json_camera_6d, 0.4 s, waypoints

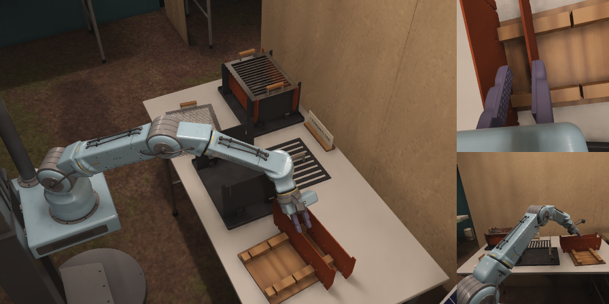R 209 221 1393, 34 93 15, -87 37 -33, 23. Base. Camera 1300, -2 -70 -72
{"arm": {"position": [0.209, 0.221, 1.393], "rotation": [0.360, 0.021, -0.933, -0.869, 0.370, -0.327], "gripper": 0.023}, "base": [0.000, 0.000, 0.000]}

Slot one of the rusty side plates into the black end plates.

{"arm": {"position": [0.216, 0.251, 1.410], "rotation": [0.365, 0.016, -0.931, -0.870, 0.363, -0.335], "gripper": 0.023}, "base": [0.000, 0.000, 0.000]}
